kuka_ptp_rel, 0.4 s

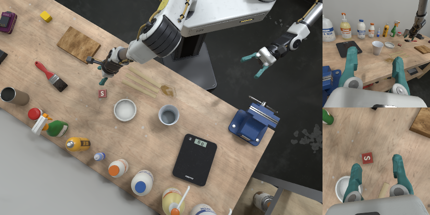R joints 24 62 -39 122 163 22 74, 193 -571 129, -1 -58 -81, -100 8 -4, 63. L joints 91 93 56 138 14 23 38, 351 53 269, 35 -94 -7, -94 -34 -11, 72. Torso joints 870. Camera 568 -365 1096, -17 4 -99, 22 97 0

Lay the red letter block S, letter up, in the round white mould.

R: PTP_REL {A1 -9.99, A2 19.71, A3 -4.49, A4 -15.76, A5 -1.55, A6 -7.88, A7 22.87}
L: PTP_REL {A1 0.04, A2 0.03, A3 -0.07, A4 0.03, A5 -0.05, A6 -0.02, A7 -0.04}
